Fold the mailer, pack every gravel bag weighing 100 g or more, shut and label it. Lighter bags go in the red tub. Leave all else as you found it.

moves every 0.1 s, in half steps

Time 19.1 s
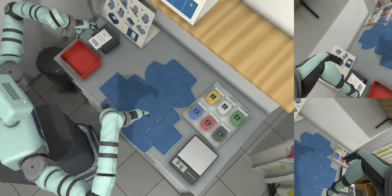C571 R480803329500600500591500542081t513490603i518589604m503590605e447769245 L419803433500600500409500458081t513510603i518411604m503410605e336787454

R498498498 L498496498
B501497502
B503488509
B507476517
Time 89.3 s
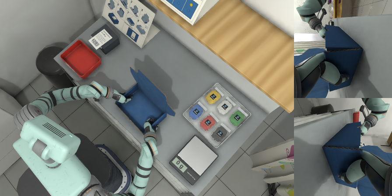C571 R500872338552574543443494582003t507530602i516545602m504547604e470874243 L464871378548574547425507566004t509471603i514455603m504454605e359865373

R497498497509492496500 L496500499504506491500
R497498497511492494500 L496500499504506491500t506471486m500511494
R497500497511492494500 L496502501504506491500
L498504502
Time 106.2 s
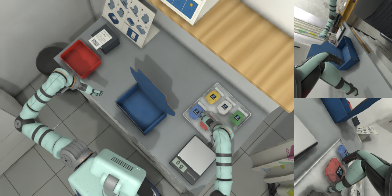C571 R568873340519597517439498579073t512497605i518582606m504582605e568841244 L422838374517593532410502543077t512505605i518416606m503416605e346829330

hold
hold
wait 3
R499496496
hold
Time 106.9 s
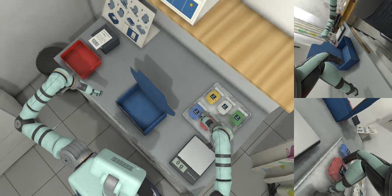C571 R568874340519597518439498579073t512497605i518582606m504582605e568841243 L422838374517593532410502543077t512505605i518416606m503416605e346829330

hold
hold
Rt500504500i500497500m500495500
hold
Rt500504500m500495500
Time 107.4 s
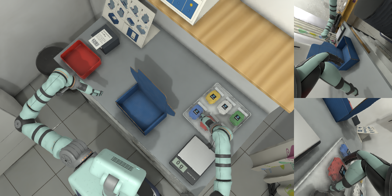C571 R568874339519597518439498579066t512500605i518579606m504578605e568841243 L422838374517593532410502543077t512505605i518416606m503416605e346829330

Rt500504500i500497499m500495500
Rt500504500m500495500
Rt500499500i500497500m499500500
Rt500501500i500499500m500499500
Rt500509501i500495501m500497500
Rt501517500i500491501m500494500
Rt501521499i500488500m500493499
Ri500488500
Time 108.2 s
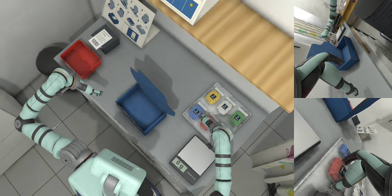C571 R568874339519597518439498579060t513503605i518576606m503576605e568841243 L422838374517593532410502543077t512505605i518416606m503416605e346829330

Rm500493499
Ri499488500
Rt500519499
hold
R501472496
R499430496
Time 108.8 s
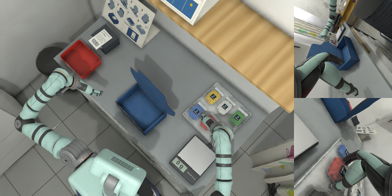C571 R568870339519597518439498579060t513503605i517576606m503576605e569840243 L422838374517593532410502543077t512505605i518416606m503416605e346829330

R493414476500498500500
R482430443500494500500
R475456417500492500500
R472480402500490500500
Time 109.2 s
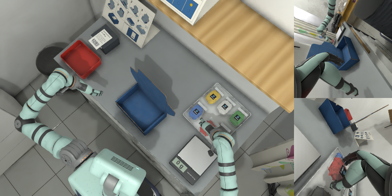C571 R563857326520596519436498577060t513503605i517576606m503576605e574834234 L422838374517593532410502543077t512505605i518416606m503416605e346829330

R470494395498488502500 L501496496
R468498395498486502500
R468504403498488502500
R474516414498490502500
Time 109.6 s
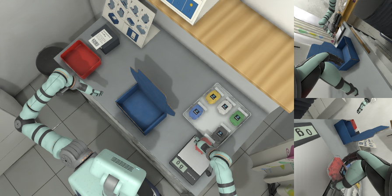C571 R557858305518596520429498571060t513503605i517576606m503576605e576833214 L422838374517593532410502543077t512505605i518416606m503416605e346829330

R483530439
R492544472500496502500
R496540491
R498518498
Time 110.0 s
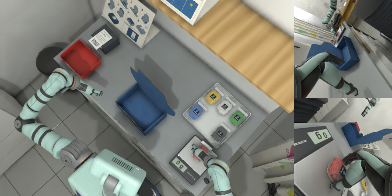C571 R555866299517596521427498569060t513503605i517576606m503576605e574836205 L422838374517593532410502543077t512505605i518416606m503416605e346829330

hold
hold
hold
hold
R500498498t500509500i500494500m501496500
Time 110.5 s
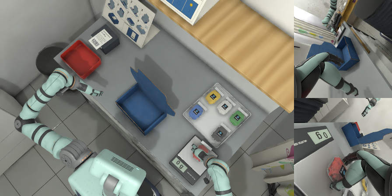C571 R555866299517596520427498569060t513503605i517576606m503576605e574837205 L422838374517593532410502543077t512505605i518416606m503416605e346829330

Rt500501500i500499500m500499500
Rt500499500i500501500m500501500
Rt500499500i500502500m500502500
Rt500499500i500502500m500503500
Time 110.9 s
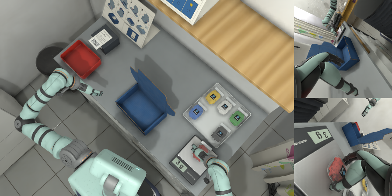C571 R555866300517596520427498569064t513501605i518578605m503577605e574837205 L422838374517593532410502543077t512505605i518416606m503416605e346829330

Rt500498500i500503500m500503500
Rt500494500i500506500m500507500
hold
Rt500496500
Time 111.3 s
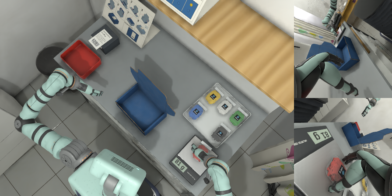C571 R555866299517596520427498569075t512496605i518584605m503583605e574837205 L422838374517593532410502543077t512505605i518416606m503416605e346829330

hold
R498496498498500502500
R498494498495500503500
R500494498495500503500
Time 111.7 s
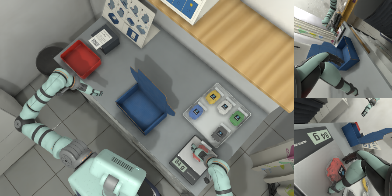C571 R555866299516597519428498569077t512494605i518584605m503585605e574836206 L422838374517593532410502543077t512505605i518416606m503416605e346829330

R500494498495500505500
R500494498
hold
R500496498
hold
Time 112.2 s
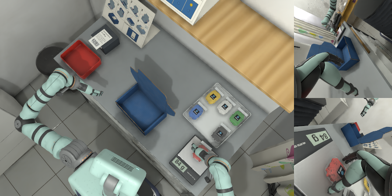C571 R555865299513598516428498569077t512494605i518584605m503585605e575835207 L422838374517593532410502543077t512505605i518416606m503416605e346829330

hold
R500452498 L544504487493506494500t500501500i500499500m500499500
R508410502 L587512476484512490500
R540422515503500497500 L600514473480514489500
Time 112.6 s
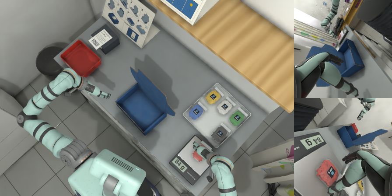C571 R557854300514598517428499569077t512494605i518584605m503585605e576829208 L435840371523595523413509548078t512506605i518415606m503415605e349827335

R576456529508500491500 L602514473480514488500
R593480534510500490500 L602514471482514488500
R599492536510500490500 L601512469484514488500
R601498536511500488500 L600510464486514489500
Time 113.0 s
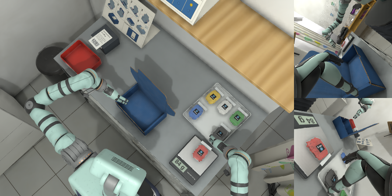C571 R578850309520595523427499568077t512494605i518584605m503585605e577828215 L458844364531595507420522555078t512506605i518415606m503415605e359821348

R599498536511502486500 L597510460488512491500
R598498538511502486500 L594508455493508492500
R593498534511502488500 L592506452497506493500
R557500521508500491500 L591502446501506496500
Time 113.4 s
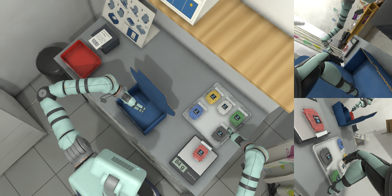C571 R598850317527591530427499569077t512494605i518584605m503585605e576829225 L479846354534594500424527559078t512506605i518415606m503415605e373816360

R517500506503500495500 L591500438505506497500
L589498429510506500500
L586496426512504501500
L584494426514502501500
